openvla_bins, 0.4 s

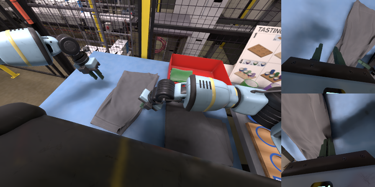R 11 69 533, -40 38 83, 81 58 13, 2. L -251 -98 561, 24 50 83, 96 1 -28, 36. Base. Head 14 54. Camera 503, 0 -58 -81

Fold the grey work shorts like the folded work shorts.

135 116 112 134 139 116 55 128 128 128 128 128 128 82 128 128 128 128 128
